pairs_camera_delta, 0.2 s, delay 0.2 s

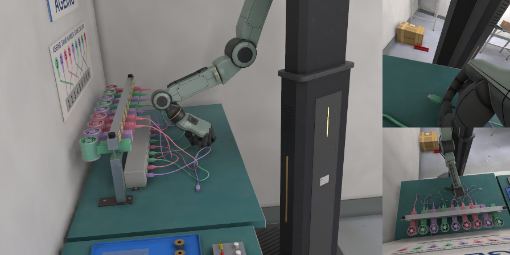R 46 74 1646, 15 79 60, 94 6 -32, 0, tips 23 46 128, 25 65 130, 8 53 78, -13 51 69. Base. Camera 713, -7 -92 -38

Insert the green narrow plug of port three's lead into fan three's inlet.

position x=+7 y=-11 z=+16 rotation rx=-1.0 ry=+4.1 rz=+6.8 thumb thumb_x=+0 thumb_y=+2 thumb_z=-1 index index_x=+0 index_y=-3 index_z=-1 middle middle_x=+0 middle_y=+0 middle_z=+0 ring ring_x=+0 ring_y=+0 ring_z=+0 | base forward=+0 left=+0 turn_left=+0.0
